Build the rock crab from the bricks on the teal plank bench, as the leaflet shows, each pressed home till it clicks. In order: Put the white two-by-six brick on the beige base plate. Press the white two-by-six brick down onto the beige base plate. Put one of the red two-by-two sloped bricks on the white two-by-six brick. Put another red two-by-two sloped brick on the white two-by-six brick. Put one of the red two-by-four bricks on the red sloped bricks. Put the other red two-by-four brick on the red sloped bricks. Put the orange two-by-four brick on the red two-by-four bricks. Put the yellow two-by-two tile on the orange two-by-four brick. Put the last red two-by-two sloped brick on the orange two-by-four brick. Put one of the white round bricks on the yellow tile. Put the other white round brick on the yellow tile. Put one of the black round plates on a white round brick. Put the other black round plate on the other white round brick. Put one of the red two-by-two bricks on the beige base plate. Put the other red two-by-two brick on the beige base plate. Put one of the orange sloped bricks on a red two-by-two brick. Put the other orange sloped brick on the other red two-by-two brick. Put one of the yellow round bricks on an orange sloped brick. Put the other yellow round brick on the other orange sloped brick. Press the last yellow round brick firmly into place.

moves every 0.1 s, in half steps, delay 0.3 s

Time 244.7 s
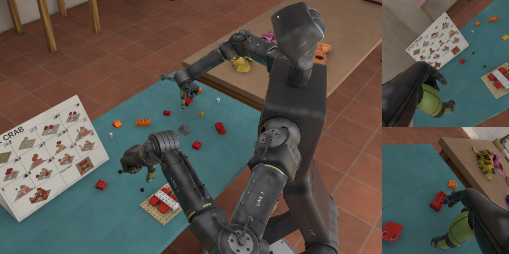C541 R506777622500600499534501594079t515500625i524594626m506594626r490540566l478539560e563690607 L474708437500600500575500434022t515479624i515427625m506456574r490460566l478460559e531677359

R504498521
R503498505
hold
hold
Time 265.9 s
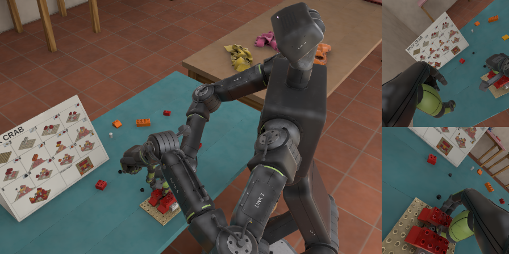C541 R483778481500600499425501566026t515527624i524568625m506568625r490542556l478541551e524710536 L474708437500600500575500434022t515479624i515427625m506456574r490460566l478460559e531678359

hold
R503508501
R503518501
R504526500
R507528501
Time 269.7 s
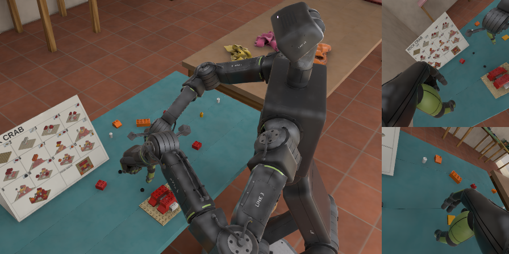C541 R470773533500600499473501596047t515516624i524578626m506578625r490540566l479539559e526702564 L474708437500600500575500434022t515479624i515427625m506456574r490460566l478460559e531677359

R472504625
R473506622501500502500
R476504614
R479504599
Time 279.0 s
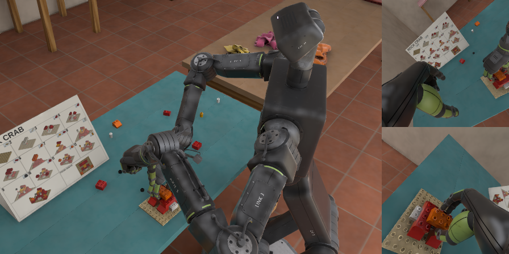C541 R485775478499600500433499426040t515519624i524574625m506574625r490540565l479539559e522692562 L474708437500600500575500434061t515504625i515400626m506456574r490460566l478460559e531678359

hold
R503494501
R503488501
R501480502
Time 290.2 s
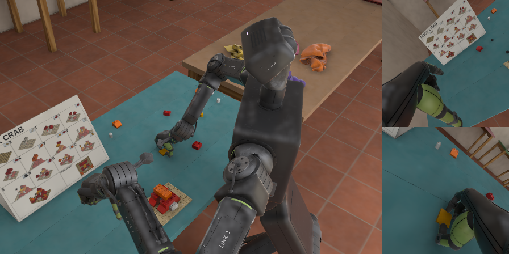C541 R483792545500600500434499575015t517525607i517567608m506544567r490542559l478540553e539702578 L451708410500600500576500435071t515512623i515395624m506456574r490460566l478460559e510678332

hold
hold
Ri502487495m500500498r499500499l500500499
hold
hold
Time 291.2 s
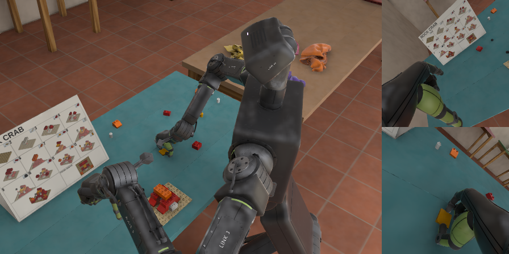C541 R483792545500600500434499575016t517525607i518567608m506545563r489542556l478542551e539702578 L451708410500600500576500435071t515512623i515395624m506456574r490460566l478460559e510678332

hold
R503486501
R503468501
R502438499501490502500
R502416495501476502500
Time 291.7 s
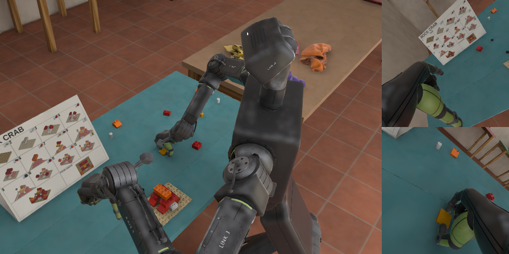C541 R483792545500600500433500574016t517525607i517566609m506545563r489542556l478542551e539702578 L451708410500600500576500435071t515512623i515395624m506456574r490460566l478460559e510678332

R503408471500458500500
R507414444499444498500
R509438417500434500500
R508466399500428500500
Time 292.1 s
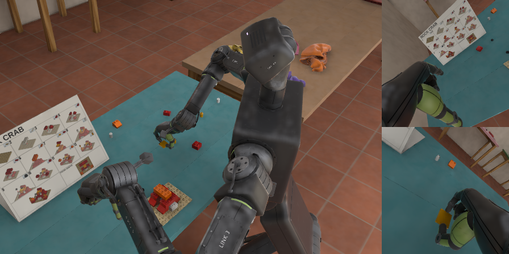C541 R483777544499600501424499565016t517525607i517566609m506545563r489542556l478542551e543695582 L451708410500600500576500435071t515512623i515395624m506456574r490460566l478460559e510678332

R509486392500424500500e468492490
R511500391499424498500e455494483
R509506392500424500500e447498476
R511508391500426500500
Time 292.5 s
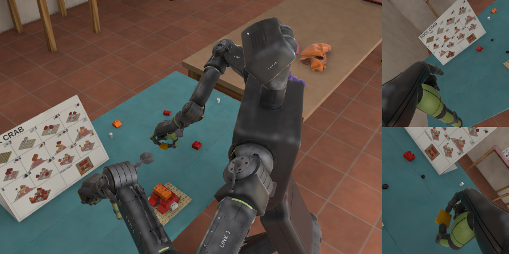C541 R485766525500600501402500520016t517525607i517566609m506545563r489542556l478542551e543689584 L451708410500600500576500435071t515512623i515395624m506456574r490460566l478460559e510678332

R512510388500426500500
R511510386500428500500e431512450
R510510393500440500500e434514446
R509512410499454498500e439512444
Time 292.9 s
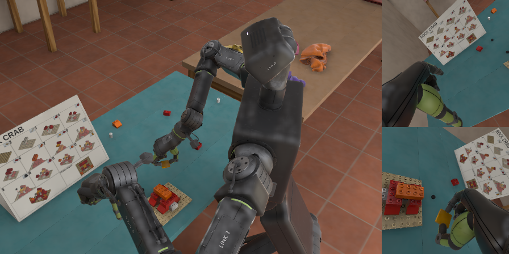C541 R487768501500600501407501463016t517525607i517566609m506545563r489542556l478542551e532688579 L451708410500600500576500435071t515512623i515395624m506456574r490460566l478460559e510678332

R506512438500470500500e461514459
R505512466498484501500e486522478
R504508487498494501500e501522493
hold
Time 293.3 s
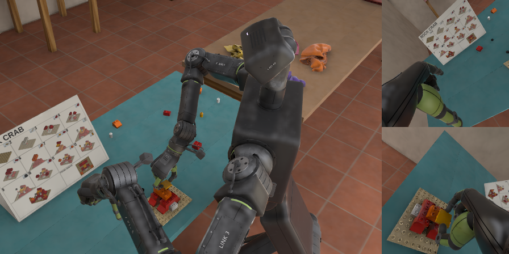C541 R488771479500600502430502428016t517525607i517566609m506545563r489542556l478542551e517690567 L451708410500600500576500435071t515512623i515395624m506456574r490460566l478460559e510678332

hold
hold
hold
hold
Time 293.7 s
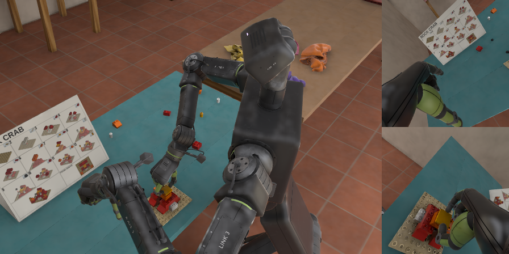C541 R489772476500600502434501425016t517525607i517566609m506545563r489542556l478542551e515694564 L451708410500600500576500435071t515512623i515395624m506456574r490460566l478460559e510678332

R499504503493498495500
R497508504488496490500
R497508504489496492500
R499506503
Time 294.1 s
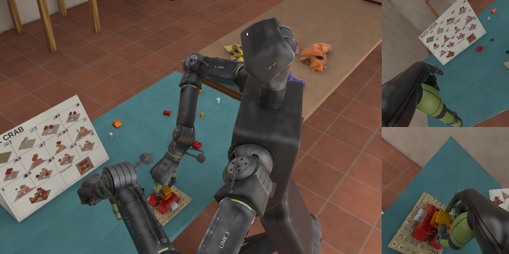C541 R488772476500600501434501425016t517525607i517566609m506545563r489542556l478542551e515694564 L451708410500600500576500435071t515512623i515395624m506456574r490460566l478460559e510678332

R500506500
R502506499
R503504501
hold
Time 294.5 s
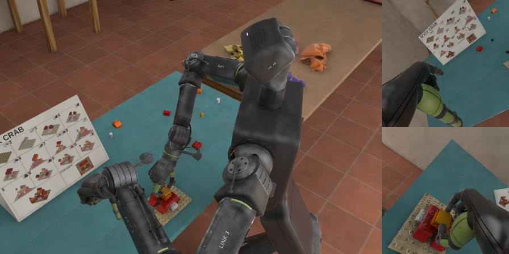C541 R488775476505600495435499424016t517525607i517566609m506545563r489542556l478542551e516693565 L451708410500600500576500435071t515512623i515395624m506456574r490460566l478460559e510678332

hold
hold
R504502503
R505500504
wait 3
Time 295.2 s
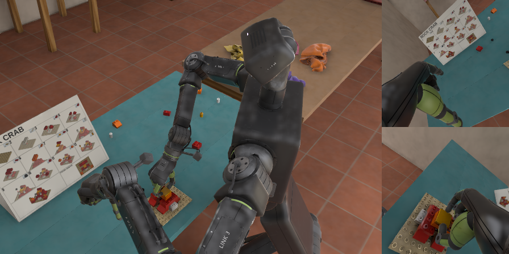C541 R488775476505600495435499424016t517525607i517567609m506545563r489542556l478542551e516693565 L451708410500600500576500435071t515512623i515395624m506456574r490460566l478460559e510678332

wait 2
R504508503
R504516503
R505520502
R506520503
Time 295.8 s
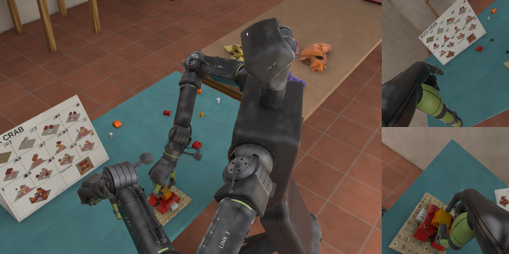C541 R488775476505600495435499424016t517525607i517566609m506545563r489542556l478542551e516693565 L451708410500600500576500435071t515512623i515395624m506456574r490460566l478460559e510678332

hold
hold
hold
hold
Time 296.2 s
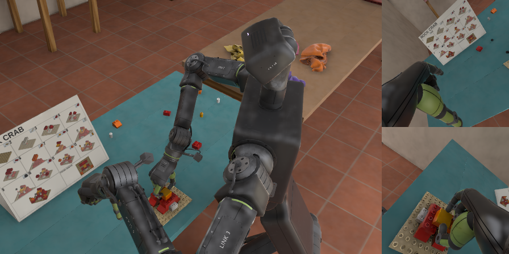C541 R488776476504600495435499424016t517525606i517567608m506545563r489542556l478542551e516695565 L451708410500600500576500435071t515512623i515395624m506456574r490460566l478460559e510678332

hold
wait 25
R503498501500500500500t500507498i501492497
Rt500501500i500498500
Rt500498500i500502500
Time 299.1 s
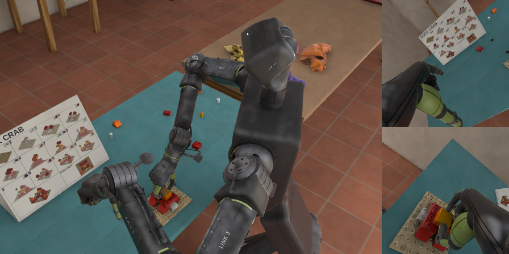C541 R488777476504600495435499424016t517525606i517567608m506545563r489542556l478542551e516695565 L451708410500600500576500435071t515512623i515395624m506456574r490460566l478460559e510678333

R503498501t500496500i500504500
R503496501t499493500i499508499m500499502r500499501l500499501
R503494501t499494500i499508499m500499506r500499504
R501486502t499498500i499504500m500498507l501498505
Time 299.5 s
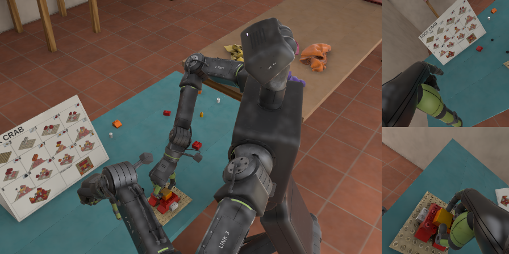C541 R488777476505600495435499424019t517523607i517569608m506545563r489542556l478542551e516695565 L451708410500600500576500435071t515512623i515395624m506456574r490460566l478460559e510678332

R501480502m500499507r500499507l501499503
R503478501i500499500m500500506l501498504
R503480501r500499505l501500504
R501488502r500500502
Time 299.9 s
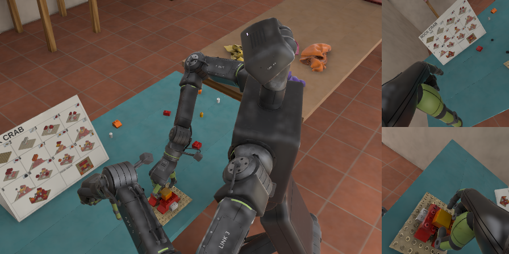C541 R488775476504600495435499424026t516518607i516576608m506543569r490541560l478540554e516694565 L451708410500600500576500435071t515512623i515395624m506456574r490460566l478460559e510678332

Rm500500501r500500501l500500503
R503498501
Rl500500501
hold
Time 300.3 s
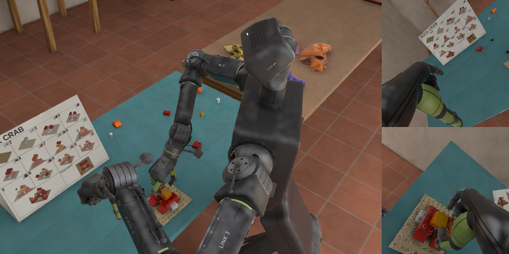C541 R488772476505600495435499424025t516519607i516575608m506543574r490540566l479539559e516692566 L451708410500600500576500435071t515512623i515395624m506456574r490460566l478460559e510678332

Rt501499502i500501503
Rt501494510i498509512
Rt502483516i498521516
Rt500474514i499526512
Rt499476507i501516505
Ri501509499
Rt498494499
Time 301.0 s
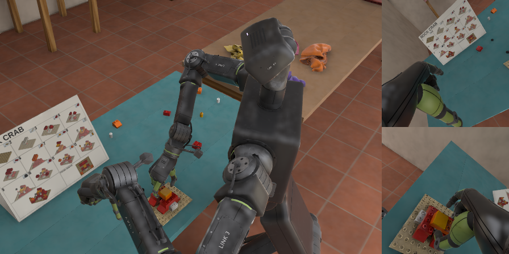C541 R488772476505600495435499424052t518503623i514597624m506543574r490540566l478539560e516691566 L451708410500600500576500435071t515512623i515395624m506456574r490460566l478460559e510678332

hold
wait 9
R503482501t500510502i500492501
R501468506t500514502i500488501
R493468531500504500500t500514501i500490500
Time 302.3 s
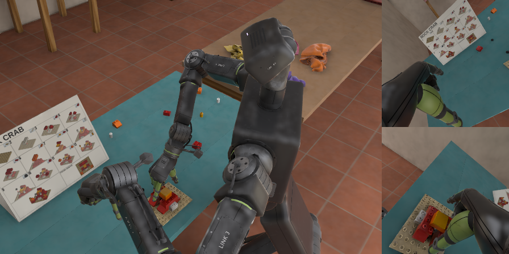C541 R488772476505600495435499424070t515488623i515603625m506543574r490540566l478539560e516691566 L451708410500600500576500435071t515512623i515395624m506456574r490460566l478460559e510678332

R487476558500512500500
R481486584501520502500i500493499
R476498602501524502500t500503498i500489500
R475508612500528500500t500509499i500489500
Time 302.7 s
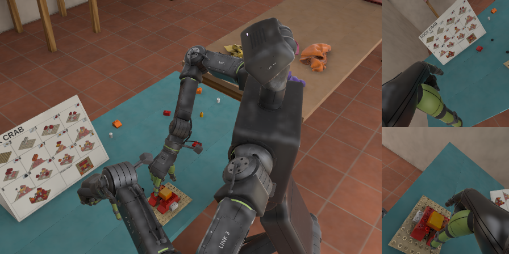C541 R487767479504600495434499425052t515500626i515590626m506543574r490540566l478539560e517687568 L451708410500600500576500435071t515512623i515395624m506456574r490460566l478460559e510678332

R472512616503534501500t500511500i500496500
R473512613503536501500t500501500i500498500
R473512613503538501500t500506500i501491499m500500499r500500499l501500499e551492525
R473512613503540501500t500503500i500498500m500500501r500500501l501500500
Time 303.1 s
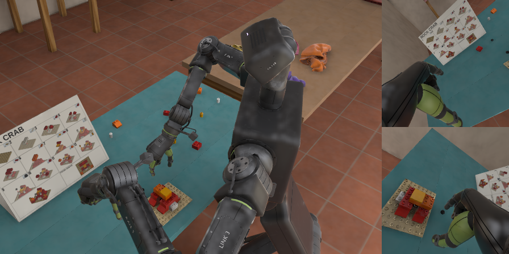C541 R482766500503600494422499437040t515507624i515580626m506543574r490540566l478539560e530683579 L451708410500600500576500435071t515512623i515395624m506456574r490460566l478460559e510678332

R473512613503540501500
R473514613503538501500m500500501r500500501
R470514612504538500500
R471514614504538500500
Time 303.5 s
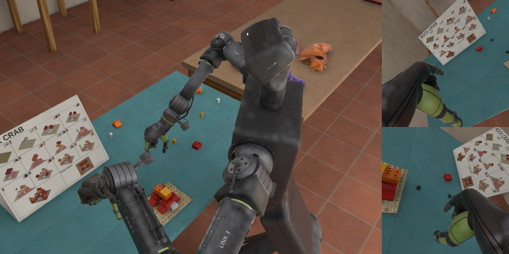C541 R475770528501600496406499466029t515515624i515575625m506543574r490540566l479539559e545682586 L451708410500600500576500435071t515512623i515395624m506456574r490460566l478460559e510678332

R473512613503538501500
R473512613503534501500
R474512610503532501500e492496497
R476510598502526499500
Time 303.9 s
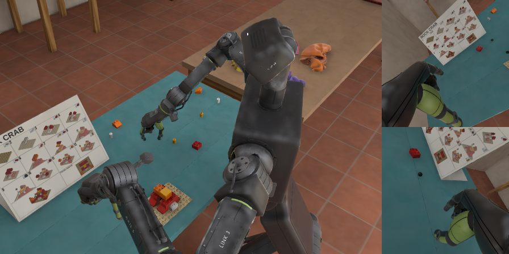C541 R469773550500600498400500491030t515516624i515577626m506543575r490540566l479539560e548682587 L451708410500600500576500435071t515512623i515395624m506456574r490460566l478460559e510678332

R478506583502520499500
R484504560503514501500
R491502539503508501500
R498500519
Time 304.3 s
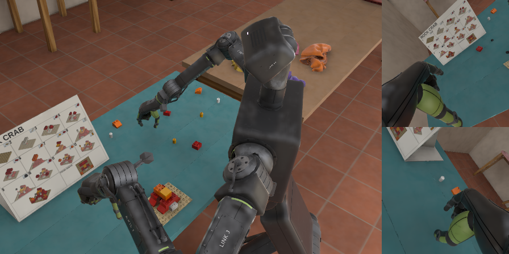C541 R463776574500600499401500515030t515516624i515577626m506543575r490540566l479539560e547682586 L451708410500600500576500435071t515512623i515395624m506456574r490460566l478460559e510677332

hold
R502498499
hold
hold
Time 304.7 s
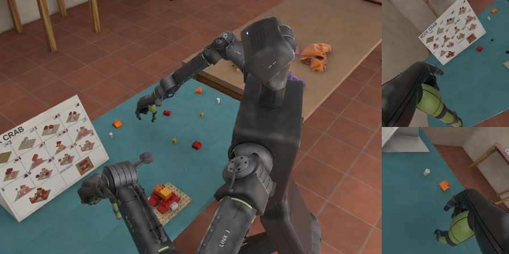C541 R460777584500600500402500522030t515516624i515577626m506543575r490540566l479539560e545682585 L451708410500600500576500435071t515512623i515395624m506456574r490460566l478460559e510677332

R502498499
hold
R501498497
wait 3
B499498500
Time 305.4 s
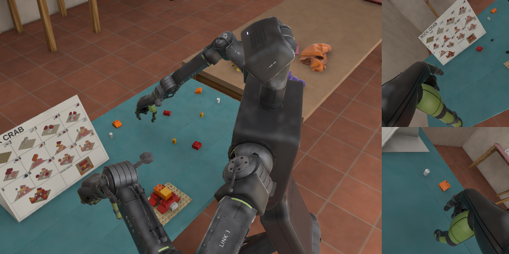C541 R460777584500600500402500522030t515516624i515577626m506543575r490540566l479539560e545682585 L451708410500600500576500435071t515512623i515395624m506456574r490460566l478460559e510677332

B495490500
R504498500 B489477500
B483463500
B478454500
B477451500
